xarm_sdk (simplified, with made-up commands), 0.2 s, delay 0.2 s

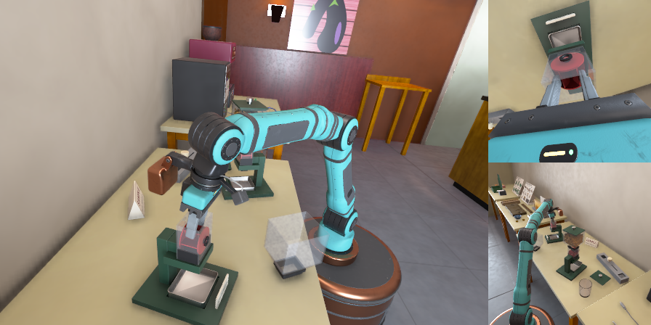R 741 547 205, 17 -5 -98, 36 93 2, 36. Camera 706 1036 600, -11 -90 -42, -99 8 9
arm.set_servo_cartesian([740.6, 547.0, 204.9, 178.9, 9.9, 158.4])
arm.set_gripper_position(274)

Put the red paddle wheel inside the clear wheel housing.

arm.set_servo_cartesian([740.4, 546.7, 241.3, 178.9, 9.9, 158.5])
